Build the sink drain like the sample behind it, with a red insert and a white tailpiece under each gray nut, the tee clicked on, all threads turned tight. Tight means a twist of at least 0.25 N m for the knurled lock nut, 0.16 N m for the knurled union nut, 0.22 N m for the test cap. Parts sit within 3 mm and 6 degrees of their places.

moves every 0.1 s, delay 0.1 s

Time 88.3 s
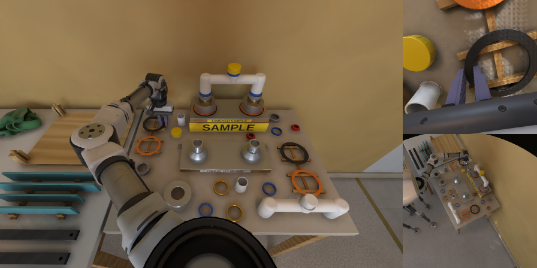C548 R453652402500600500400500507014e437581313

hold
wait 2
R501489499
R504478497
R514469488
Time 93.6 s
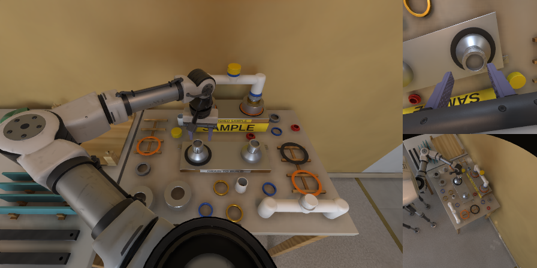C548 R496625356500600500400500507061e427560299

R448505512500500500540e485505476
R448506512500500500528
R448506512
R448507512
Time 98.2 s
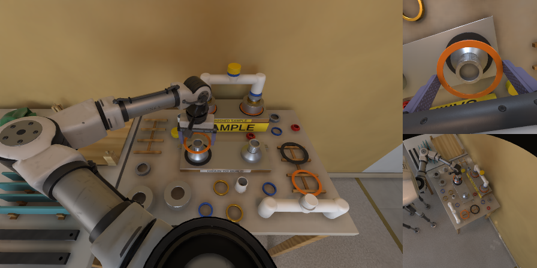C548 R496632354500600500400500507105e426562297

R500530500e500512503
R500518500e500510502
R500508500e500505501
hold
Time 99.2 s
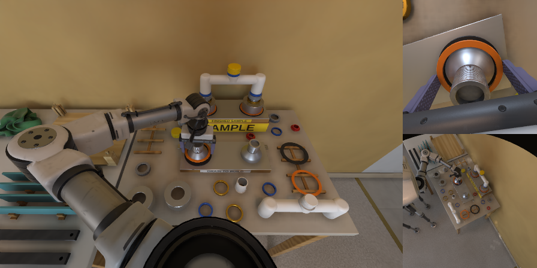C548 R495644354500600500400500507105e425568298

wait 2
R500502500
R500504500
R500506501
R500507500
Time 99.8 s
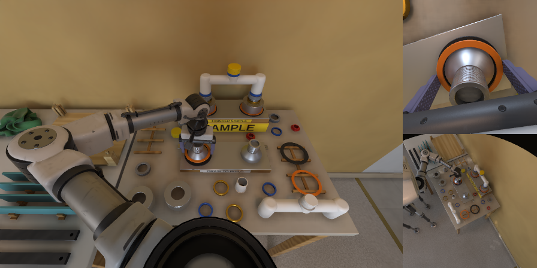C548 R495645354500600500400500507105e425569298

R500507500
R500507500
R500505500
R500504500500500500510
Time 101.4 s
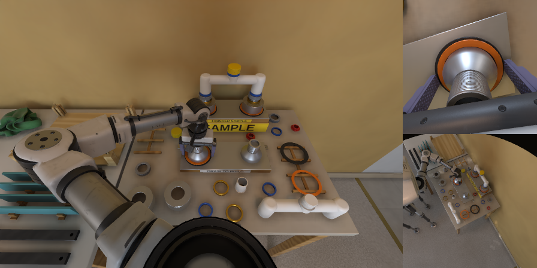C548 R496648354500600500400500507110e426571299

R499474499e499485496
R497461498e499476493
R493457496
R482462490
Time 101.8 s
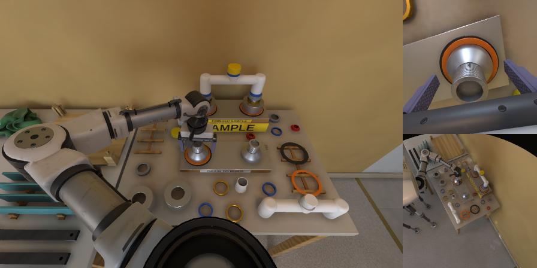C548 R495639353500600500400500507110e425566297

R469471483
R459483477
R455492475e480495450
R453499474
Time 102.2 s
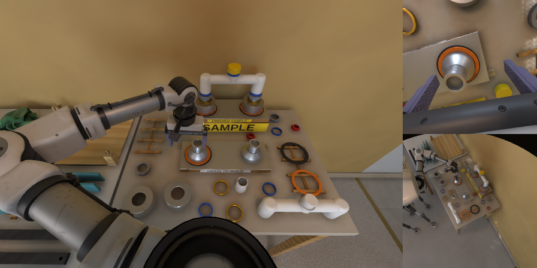C548 R484627347500600500400500507110e419560284

R453502473
R454506473
R455510474e492505451
R458518476
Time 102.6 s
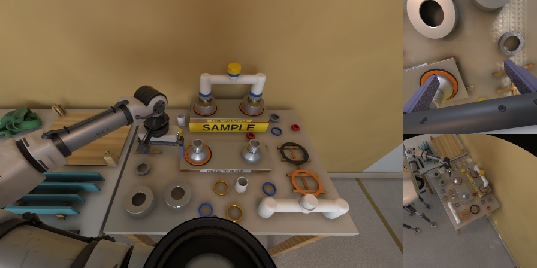C548 R465627336500600500400500507110e413561263

R463524479
R475527486
R487524494
R496514498
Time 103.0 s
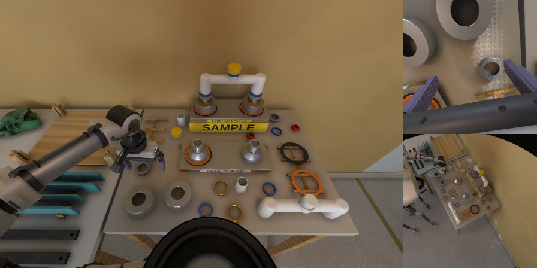C548 R450636328501600500400501507110e411566247

hold
R500500500
hold
B498500500
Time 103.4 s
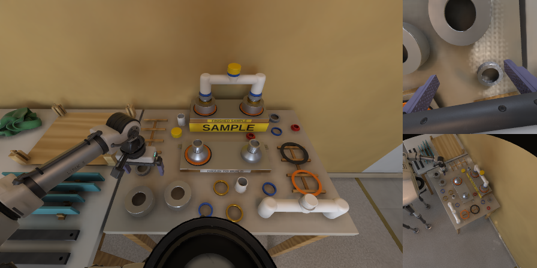C548 R449640328500600500400500507110e410568246

B490500500
B475499500
B460499500
B453498500
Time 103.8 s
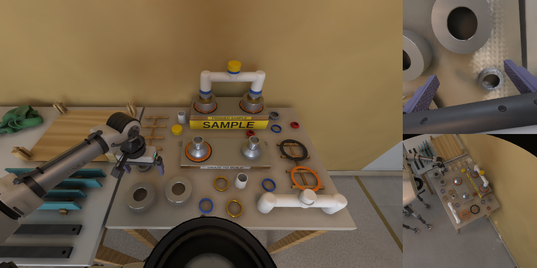C549 R449640327500600499400500507110e411568248

B456499501
B470499501
hold
hold
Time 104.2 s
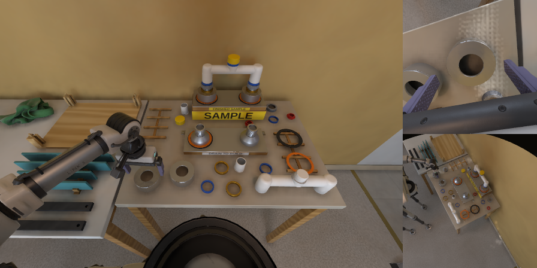C548 R449639328500600500400500507110e411568248

hold
hold
hold
hold
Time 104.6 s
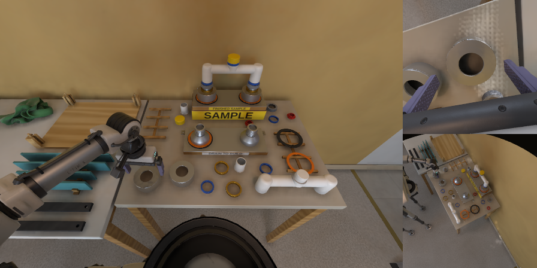C548 R449640328500600500400500507110e410568247

hold
R499512499
R497523499
R498528499
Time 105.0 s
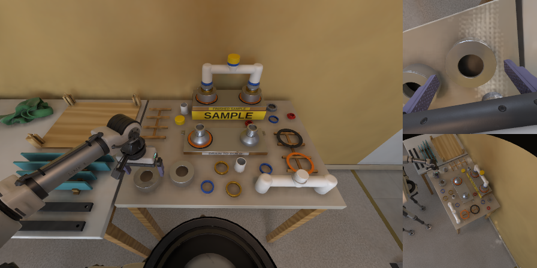C548 R449643327500600500400500507110e410569247

R499524500
R500516500
R500507500
R500502500
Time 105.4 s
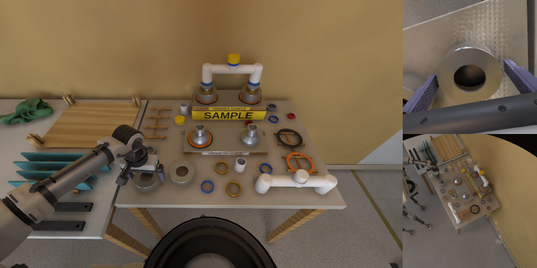C548 R448651327500600500400500507110e410575247

hold
R500500500500500500479
hold
hold
hold
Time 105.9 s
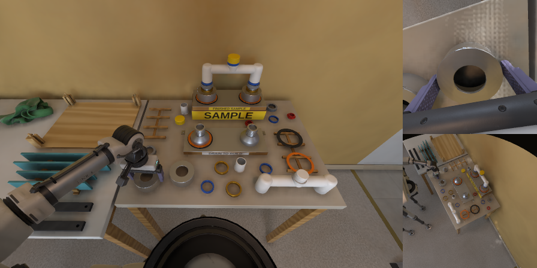C548 R448651327500600500400500507093e410575247

hold
hold
R500500500500500500496
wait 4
R500500501
hold
hold
hold
R502487501e500490500
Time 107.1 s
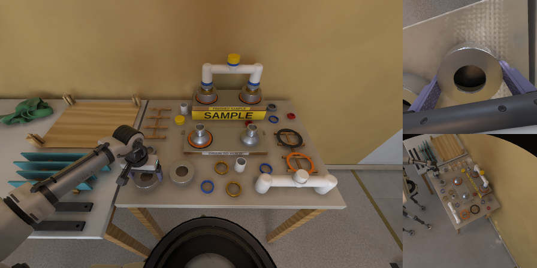C548 R448651328500600500400500507092e410575247

R505475504e501484505
R515466514e501481517
R525467525
R534470534
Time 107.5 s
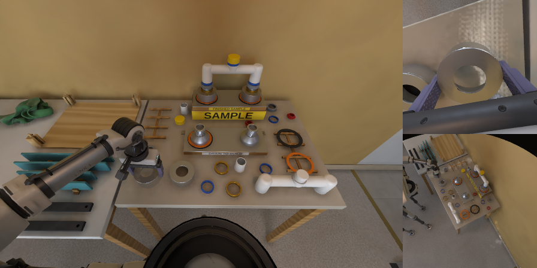C548 R451643330500600500400500507092e410570250

R537474537
R539478538e512489554
R539480538e516490554
R540480539e519490552
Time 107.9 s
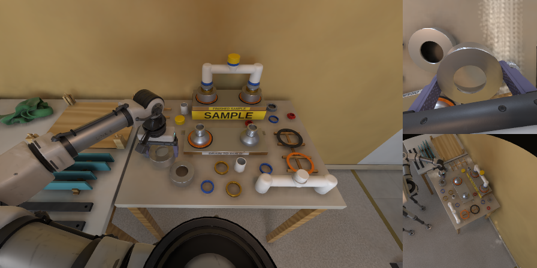C548 R465632344500600499400500507092e414565271

R540480538e522491550
R540481538e526490549
R540483539
R539488539
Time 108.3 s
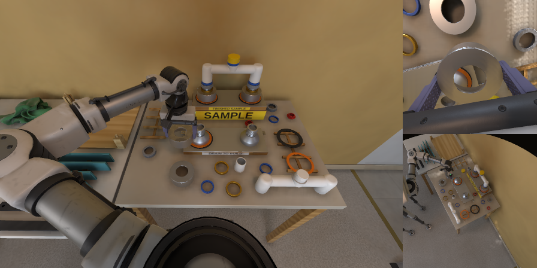C548 R482624360500600499400500507092e423561292

R536496536
R526511525
R515524514e512509516
R505529505
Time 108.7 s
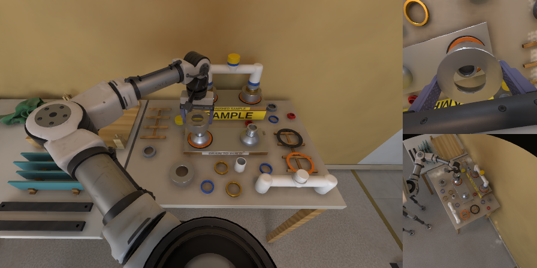C548 R496622374500600499400500507092e434562308

R501527501
R500519499
R500509500
hold
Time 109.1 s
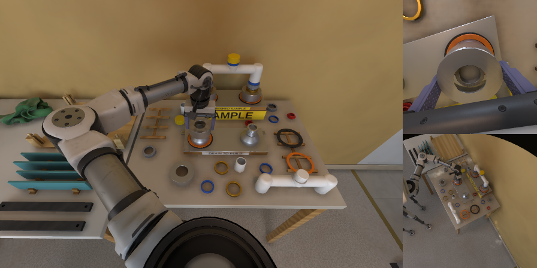C548 R498633375500600500400500507092e435567310

hold
hold
R499501499
R499502499
R500503499
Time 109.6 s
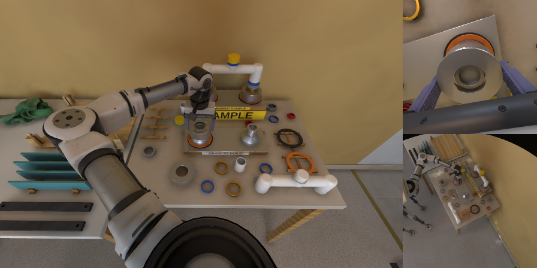C548 R498634375500600500400500507092e435567310

R500502500
R500502500
R500502500
R500502500
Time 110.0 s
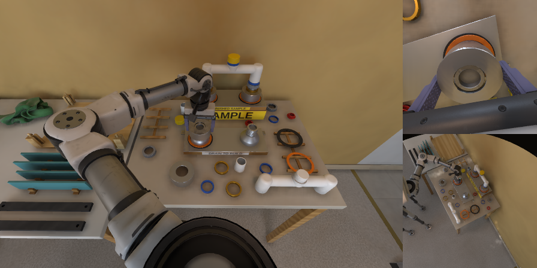C548 R498635375500600500400500507092e435568310

R500501500
hold
R500500500
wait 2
R500507500
R500514500
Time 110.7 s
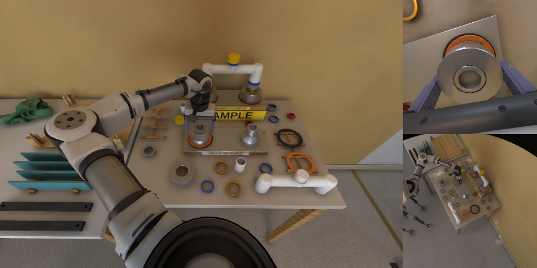C548 R498635375500600500400500507092e435568310

R500518499
R500516499
R500511500e501502501
R500506500500500500514
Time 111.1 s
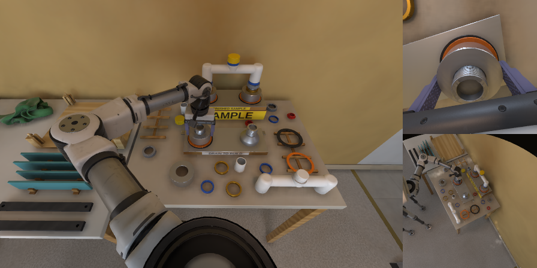C548 R498642375500600500400500507092e435572310

R500502500
hold
hold
hold
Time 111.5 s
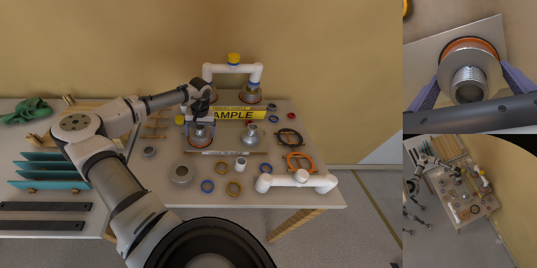C548 R498643375500600500400500507103e435571311

hold
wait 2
R500488500
R501475499500499500468
R503464495500494500500
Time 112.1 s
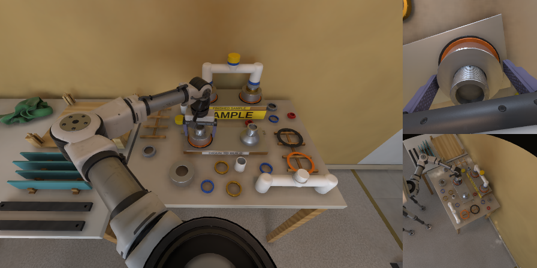C548 R498641375500600500400500507106e435570311

R507463489500489500500e499477495
R513472478500484500500
R520485467500480500500
R525500460500477500500
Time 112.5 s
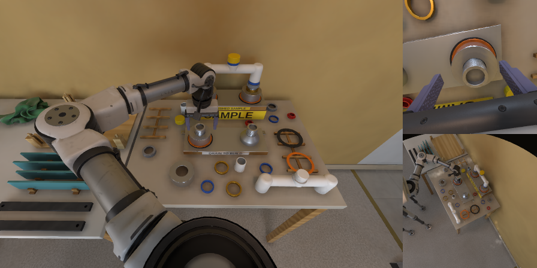C548 R501628370500600500400500493088e434563309

R527509458500475500500e498494497
R527517458500474500500e500496500
R526521459500474500500e503500504
R523527462500477500500e505507507
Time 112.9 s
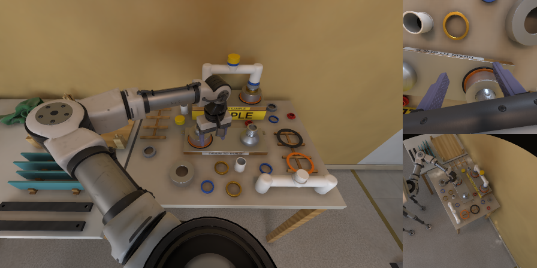C548 R511631353500600500409500460074e434561307

R520531468500480499500e505510508
R513530480499487499500
R506524491499493499500
R502514498500497500500
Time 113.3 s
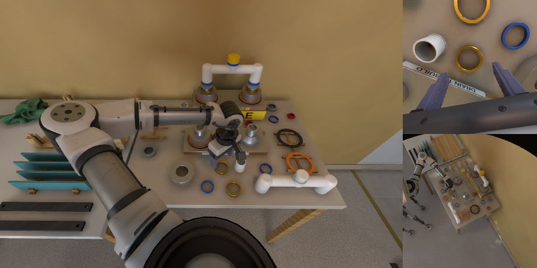C548 R519643340500600500423500436074e436564310

hold
R500500500
hold
R499502500
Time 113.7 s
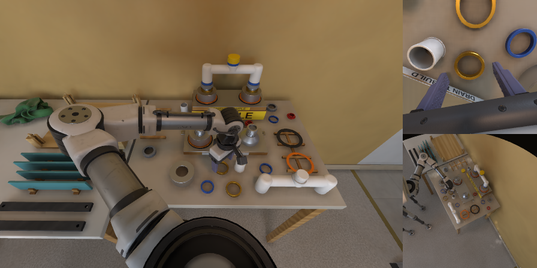C548 R519646340500600500425500434074e436566311

R500509501
R500517501
R500520501
R500518500
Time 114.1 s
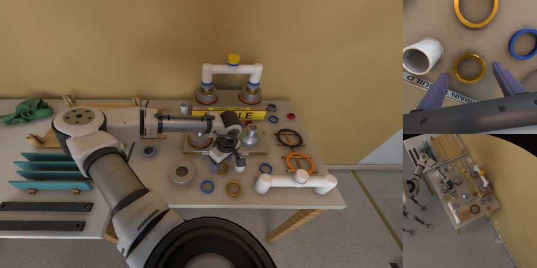C548 R519651340500600500425500434074e436568312

R500511500e502504502
R500505500e501500501
Re500500500
hold
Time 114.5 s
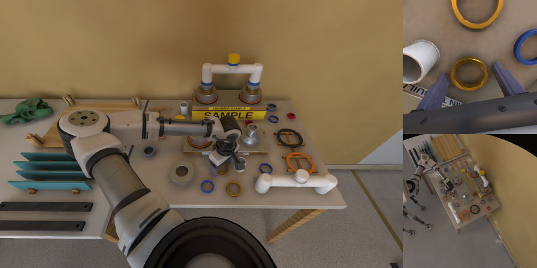C548 R519655340500600500425500434074e437571313

R500500500500500500479
hold
hold
hold
hold
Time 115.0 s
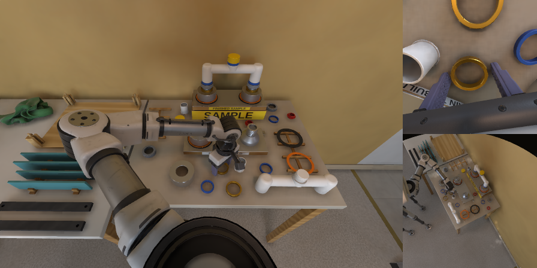C548 R519655340500600500425500434062e437571313

hold
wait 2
R500489500500499500500
R499477502500497500500
R494465508500491500500e496480493
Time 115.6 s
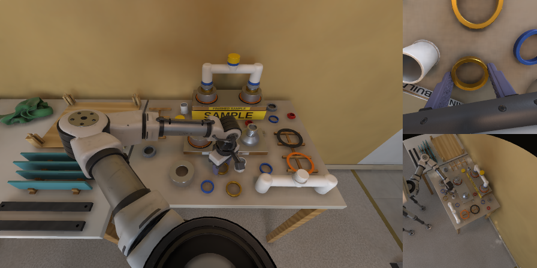C548 R519654340500600500425500434057e437570312

R489460516500485500500e494476490
R484460525500479500500e495478490
R481465530500476500500e496483491
R478470535500474500500e497487493
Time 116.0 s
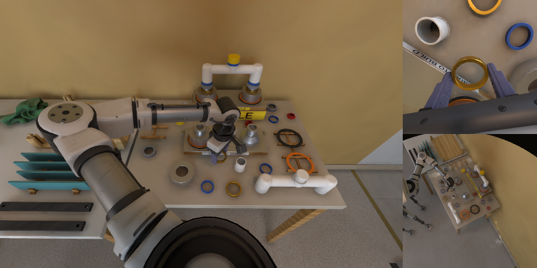C548 R515639346500600500439500421057e435562309

R477475537500473500500e500488496
R476478538500474500500e501490498
R475481539500476500500e503492501
R476488537500480500500e504496503
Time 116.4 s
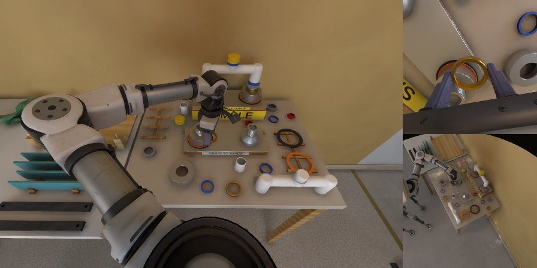C548 R506627361500600500472500404057e434557307

R479496533500484500500
R487506522501489501500
R494512511501494501500
R498512503
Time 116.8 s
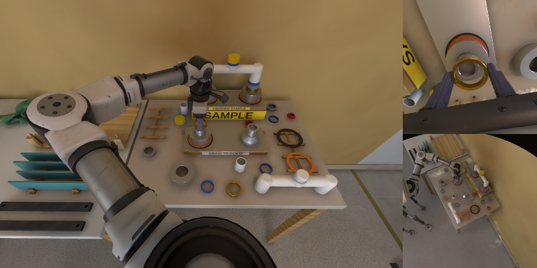C548 R498625374500600499496499400057e436557309

R499506501500499500500
R500502500
hold
hold
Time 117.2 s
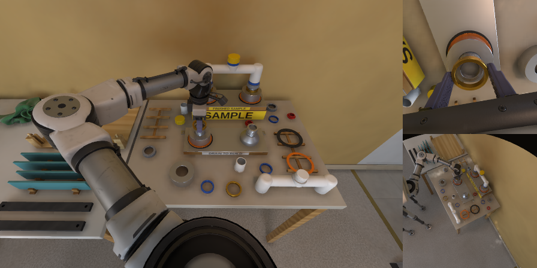C548 R498628375500600500499500400057e436559309

hold
R500501500
R500502500
R500502500
R500502500
R500502499
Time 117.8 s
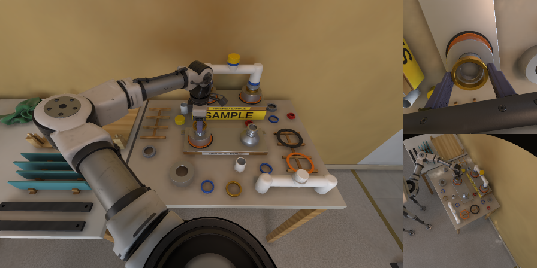C548 R498629375500600500499500400057e436559309

R500502499
R500502500
hold
R500501500
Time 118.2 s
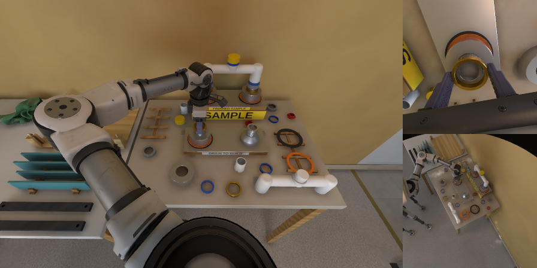C548 R498630375500600500499500400057e436560310

R500500500
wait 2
R500504500
R500510500
R500513500
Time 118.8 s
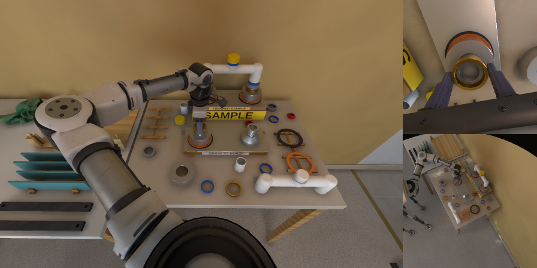C548 R498631375500600500499500400057e436561310

R501512500e500503501
R500508500
R500505500500504500500
R500502500500524500500
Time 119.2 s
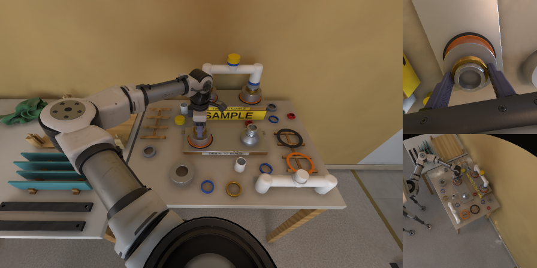C548 R498636375500600500499500400057e436562310

R500502500500546499500e498506499
R500502500500558499500
R499502500500561500500
R499502500500561500500e499508501
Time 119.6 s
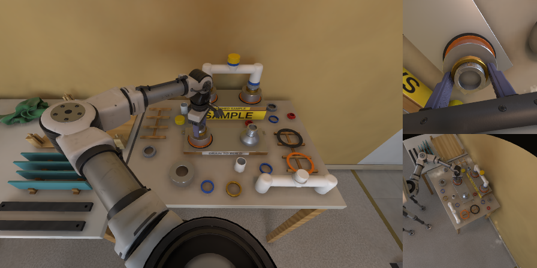C548 R498635375500600500449500414057e436564310

R499502500500561500500
R500502500500561500500e499506500
R500502500499561500500
R499502500499561500500e500506501
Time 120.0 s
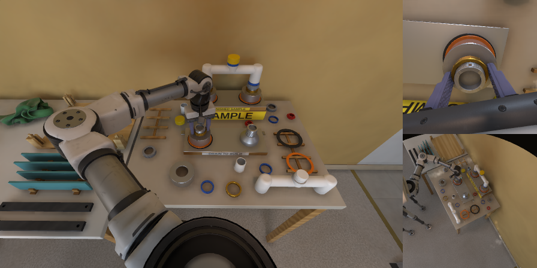C548 R498636375500600500400500493057e435568310

R499502500500561500500
R499502500500561500500e499502499
R500502500500561500500
R500502500500561500500
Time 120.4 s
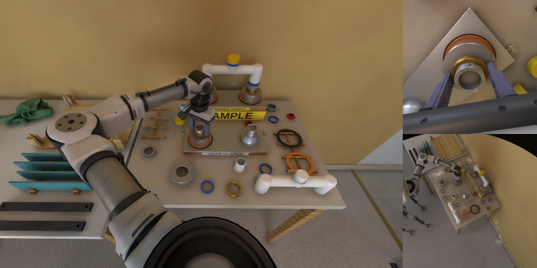C548 R498636375500600500422500563057e435569310

R500502500499561500500e499506500
R499502500499561500500
R499502500499561500500e500501500
R499501500499561500500
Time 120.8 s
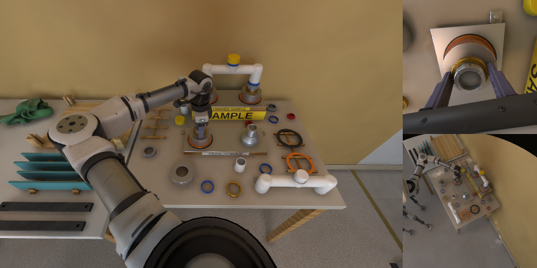C548 R498636375500600500496500600057e434572310

R500501500499561500500e500502500
R500501500499561500500
R500501500499560500500e500502500
R499501500500560500500
